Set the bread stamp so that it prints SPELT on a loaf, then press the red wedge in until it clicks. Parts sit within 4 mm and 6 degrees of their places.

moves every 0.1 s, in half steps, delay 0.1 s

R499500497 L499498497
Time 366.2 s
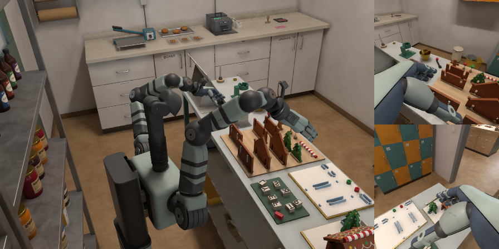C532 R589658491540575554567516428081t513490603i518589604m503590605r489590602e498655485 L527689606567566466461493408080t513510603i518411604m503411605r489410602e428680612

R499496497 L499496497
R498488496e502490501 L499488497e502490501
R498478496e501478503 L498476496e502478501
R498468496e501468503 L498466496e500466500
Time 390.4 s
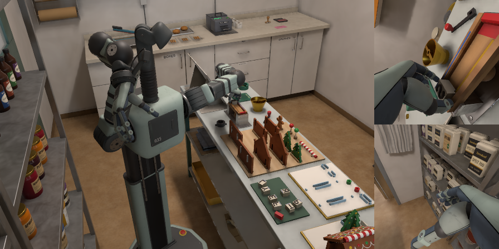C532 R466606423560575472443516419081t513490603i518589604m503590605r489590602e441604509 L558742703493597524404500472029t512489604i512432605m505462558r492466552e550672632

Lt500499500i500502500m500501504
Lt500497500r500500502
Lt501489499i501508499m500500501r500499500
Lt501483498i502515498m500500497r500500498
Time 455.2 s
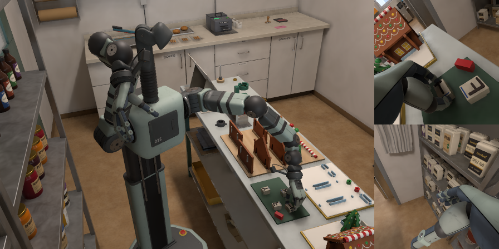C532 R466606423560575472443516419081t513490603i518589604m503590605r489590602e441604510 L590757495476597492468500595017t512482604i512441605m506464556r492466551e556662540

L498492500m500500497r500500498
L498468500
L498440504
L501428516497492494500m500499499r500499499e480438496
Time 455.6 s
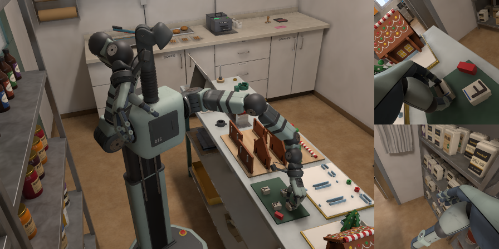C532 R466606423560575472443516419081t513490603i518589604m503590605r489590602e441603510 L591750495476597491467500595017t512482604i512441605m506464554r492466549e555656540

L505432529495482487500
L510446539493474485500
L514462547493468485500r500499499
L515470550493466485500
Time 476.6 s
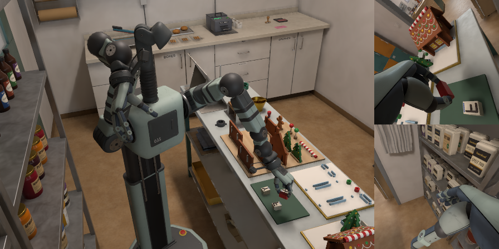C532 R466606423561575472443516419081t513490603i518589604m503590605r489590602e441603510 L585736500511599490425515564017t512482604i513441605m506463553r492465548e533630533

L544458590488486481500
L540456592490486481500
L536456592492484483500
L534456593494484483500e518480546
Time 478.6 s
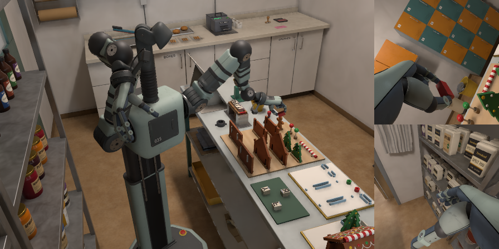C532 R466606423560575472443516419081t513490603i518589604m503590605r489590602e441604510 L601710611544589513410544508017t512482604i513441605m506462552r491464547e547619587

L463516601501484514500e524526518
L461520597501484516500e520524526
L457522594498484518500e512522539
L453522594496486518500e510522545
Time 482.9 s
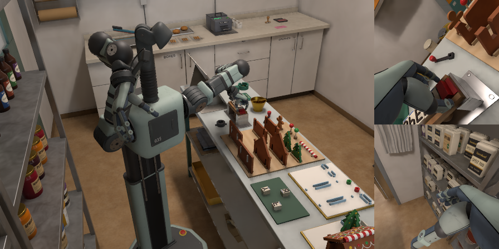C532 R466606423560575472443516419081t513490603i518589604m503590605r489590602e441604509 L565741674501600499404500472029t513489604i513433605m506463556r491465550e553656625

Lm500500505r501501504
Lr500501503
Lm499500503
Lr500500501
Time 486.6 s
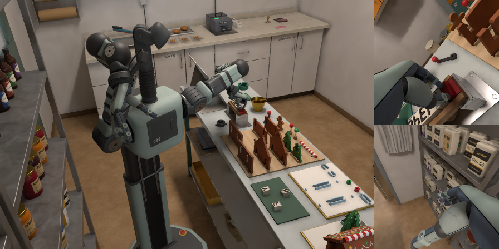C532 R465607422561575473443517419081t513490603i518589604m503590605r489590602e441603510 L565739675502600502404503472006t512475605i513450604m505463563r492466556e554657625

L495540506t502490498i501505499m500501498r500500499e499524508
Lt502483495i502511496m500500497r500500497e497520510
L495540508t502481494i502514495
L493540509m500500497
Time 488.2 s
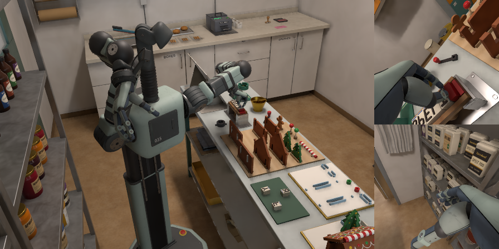C532 R466606423560575472443516419081t513490603i518589604m503590605r489590602e441603509 L565736675500600500404500472003t512472604i513449605m505464559r492466554e555656623

Lm500500502
hold
Lm500500502
Lt500502500i500498500
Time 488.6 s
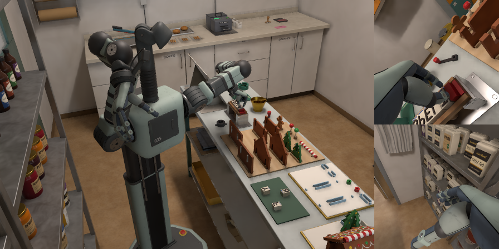C532 R466606423560575472443516419081t513490603i518589604m503590605r489590602e441603509 L565735675500600500404500472004t513473605i513448606m505464561r492466556e555656623

L496500500t500506500i500494500m500499501
L496502500t500509500i500491500
L498504500t500511500i500489500
Lt500511500i499490500
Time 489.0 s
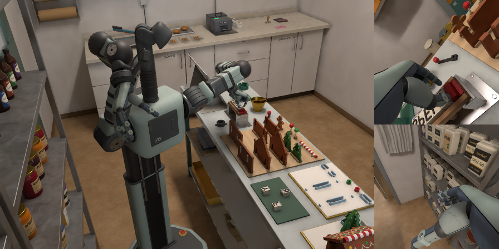C532 R466606423560575472443516419081t513490603i518589604m503590605r489590602e441603509 L565736675500600500404500472016t512481605i513440606m505463562r492466556e555656623

L498502500
L498504500i500496500
L498504500
L498504500
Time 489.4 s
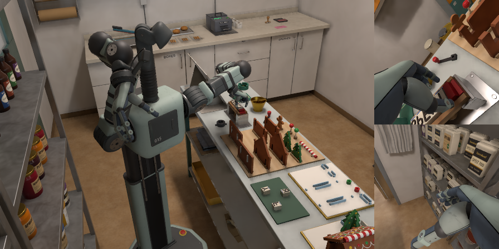C532 R466606423560575472443516419081t513490603i518589604m503590605r489590602e441603509 L565737675500600500404500472027t512488605i513433606m505463562r492466556e555656623

hold
L498506500
L498514500
L496518500
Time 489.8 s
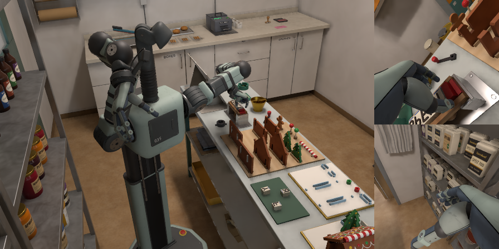C532 R466606423560575472443516419081t513490603i518589604m503590605r489590602e441603509 L565739674500600500404500472027t512488605i513433606m505463562r492466556e555657624

L496516500
L498510500
L498504500
hold
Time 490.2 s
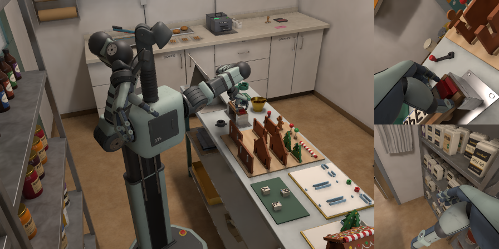C532 R466606423560575472443516419081t513490603i518589604m503590605r489590602e441603509 L565742674500600500404500472027t512488605i513433606m505463562r492466556e555658624

L496500500
Lt500496500i500502500
Lt500493500i500505500
hold
Lt500498499i500502499
Lt501494499i501506499r500500499
Lt501489498i501511498m500500498r500500497
Lt501486497i501514498m500500497
L498496502
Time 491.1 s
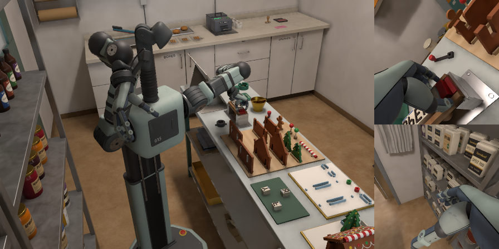C532 R466606423560575472443516419081t513490603i518589604m503590605r489590602e441603509 L565742674500600500404500472025t512486605i513434605m505463561r492466554e555658624

Lm500500497r500500498
L496494500r500500498
L496494500m500500497r500500498
hold
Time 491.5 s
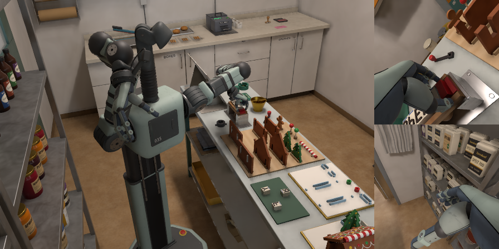C532 R466606423560575472443516419081t513490603i518589604m503590605r489590602e441603509 L565742674500600500404500472025t512486605i513434605m505463558r492466552e555658624

L498496500m500500497r500500498
hold
hold
Lm500500498r500499498
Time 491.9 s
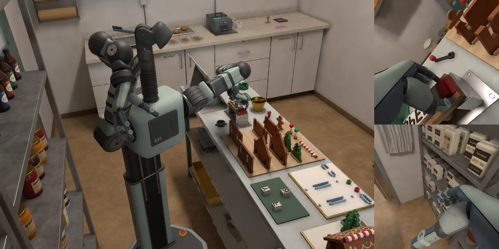C532 R466606423560575472443516419081t513490603i518589604m503590605r489590602e441603509 L565741675500600500404500472025t512486605i513434605m505463555r492466549e555658624

L496500500
L496502500
L498502500t501486498i501513498m500499499
Lt501490499i501510499m500500502r500500501
Lt500498500i500503500m500500505r500501505
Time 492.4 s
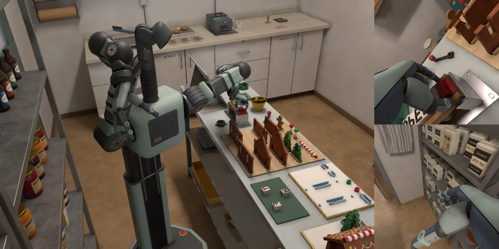C532 R466606423560575472443516419081t513490603i518589604m503590605r489590602e441603509 L565742674500600500404500472025t512486605i513434605m505462553r492465548e555658624

Lt500504500i500498500m500502507r500502506
Lt500505500i500497500m500501507r500502506
Lt500505500m500500505r500500504
hold
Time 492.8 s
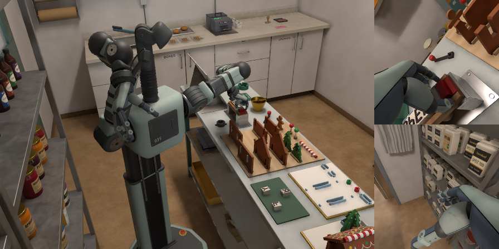C532 R466606423560575472443516419081t513490603i518589604m503590605r489590602e441603509 L565742674500600500404500472028t512489605i513432606m505464560r492467554e555658624

Lt500501500
hold
L496498500
L496496500t500498500i500502500
Lt500495500i500505500
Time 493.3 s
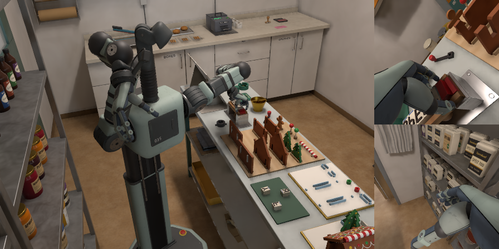C532 R466606423560575472443516419081t513490603i518589604m503590605r489590602e441603509 L565742674500600500404500472031t512491605i513431606m505463562r492466556e555658624

hold
Lt500496500i500505500
Lt500496500i500506500
Lt500496500
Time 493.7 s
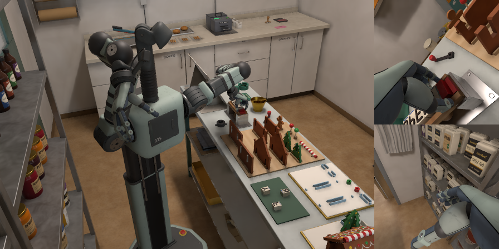C532 R466606423560575472443516419081t513490603i518589604m503590605r489590602e441603509 L565741674500600500404500472023t513486605i513437606m505463562r492466556e555658624

Lt500495500i500506500
Lt500495500i500500499
Lt500499500i500502500
Lt500496499i500507499r500500499
Lt501492498i501512498m500500498r500500498
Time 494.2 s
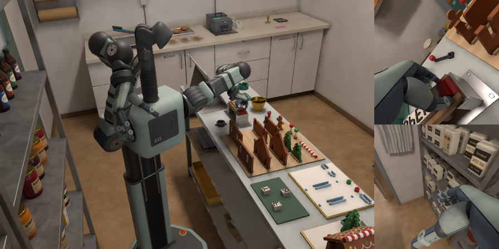C532 R466606423560575472443516419081t513490603i518589604m503590605r489590602e441603509 L565741674500600500404500472018t512482605i512440606m505463562r492466555e555658624

Lt501488497i502514496m500500497r500500497
Li502513497
Lt501488498i502513497m500500497r500500498
L496496500i501513497m500500497r500500498
Lr500500498
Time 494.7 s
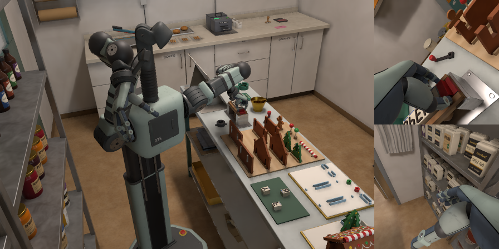C532 R466606423560575472443516419081t513490603i518589604m503590605r489590602e441603509 L565741674500600500404500472017t513482605i513441605m505463558r492466552e555658624

Lm500500497r500500498
hold
Lm500500498r500500498
L496494500t501488497m500500498r500500498
hold
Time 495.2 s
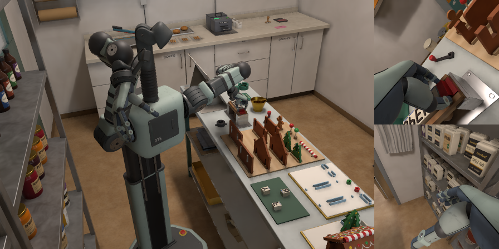C532 R466606423560575472443516419081t513490603i518589604m503590605r489590602e441603509 L565741674500600500404500472017t512482605i512441605m506463555r492466549e555658624

L496494500
Lm500499499r500499499
hold
L498496500
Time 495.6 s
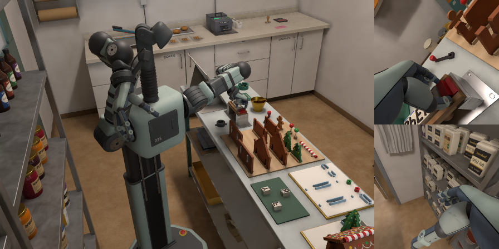C532 R466606423560575472443516419081t513490603i518589604m503590605r489590602e441603509 L565741674500600500404500472017t512482604i512441605m506462553r492465548e555658624

hold
Lr499499499
hold
L496498500
L496500500
L496502500
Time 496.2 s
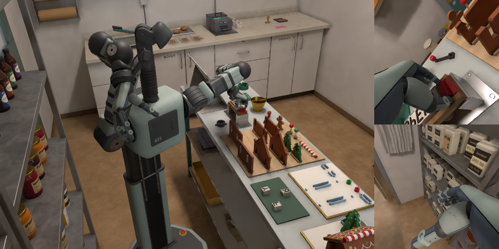C532 R466606423560575472443516419081t513490603i518589604m503590605r489590602e441603509 L565741675500600500404500472018t512482604i512441605m505462553r491464547e555658624

Lt500491498i501510498
Lt500497500i500503500
Lt500501500i500499500
hold
Lt500501500i500499500
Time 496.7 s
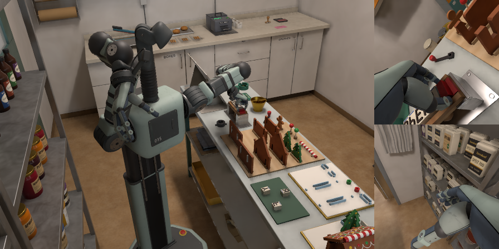C532 R466606423560575472443516419081t513490603i518589604m503590605r489590602e441603509 L565741674500600500404500472021t512484605i512438606m505462553r491464547e555658624

Lt500501500
Lt500503500i500498500
Lt500506500i500493500m500501503r500501502
Lt500509500i500490500m500500505r501502505
L498500500m500500505r501502506
Lm500500505r500501505
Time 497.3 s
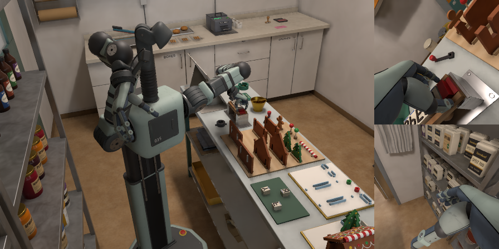C532 R466606423560575472443516419081t513490603i518589604m503590605r489590602e441603509 L565741675500600500404500472031t512490605i512431606m506463556r491466550e555658624

Lm500501504r500500504
L498496500i501500500m500501504
L496490500r500500502e498490500
L496482500
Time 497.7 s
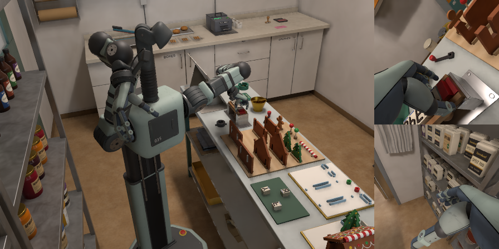C532 R466606423560575472443516419081t513490603i518589604m503590605r489590602e441603510 L565741674500600500404500472034t512493605i512428606m505464562r492466555e554657624

L498478500
L498474500
L496460498
L494446495502500498500t501503500i500497500e499470488
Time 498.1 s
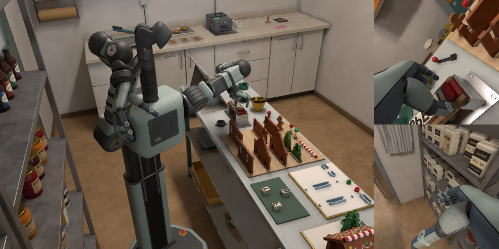C532 R466606423560575472443516419081t513490603i518589604m503590605r489590602e441603510 L565737674500600500404500472034t512493604i513428606m505464562r492466555e555656623

L489436489507500495500t501506500i500493500e494448481
L482432480513500491500e488434477
L475430472515500487500t500504500e480424474
L473434469517498488500e475424472
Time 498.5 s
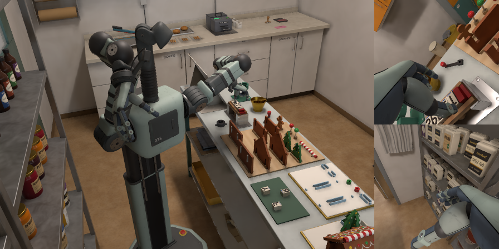C532 R466606423560575472443516419081t513490603i518589604m503590605r489590602e441603509 L563724672504600505404505472042t513498605i513423606m505464562r492466555e554645619

L476446474515498489500e470434477
L484462482511500493500e473452485
L491482493504500496500e485476493
L496494500
